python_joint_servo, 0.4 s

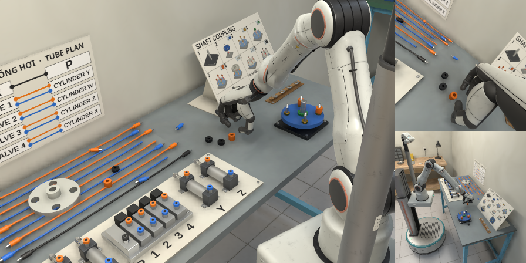R joints 16 25 110 52 26 -89, 666 -82 34, 0 0 -100, 96 28 0, 20, tips 24 37 154, 24 95 156, 9 62 105, -14 57 94, -31 55 85. Torso joints 516. Base. Camera -376 625 880, 73 -39 -56, -50 -87 -4
arm.servo_j([0.282, 0.436, 1.924, 0.900, 0.451, -1.559])
arm.gripper.move(0.020)
arm.move_thumb(0.024, 0.037, 0.154)
arm.move_index(0.024, 0.095, 0.156)
arm.move_middle(0.009, 0.062, 0.105)
arm.move_ring(-0.014, 0.057, 0.094)
arm.move_little(-0.031, 0.055, 0.085)
torso.move(0.516)
base.move(0.000, 0.000, 0.000)

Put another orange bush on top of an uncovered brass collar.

arm.servo_j([0.273, 0.445, 1.925, 0.931, 0.440, -1.579])
arm.gripper.move(0.019)
arm.move_middle(0.008, 0.062, 0.105)
arm.move_little(-0.030, 0.056, 0.084)
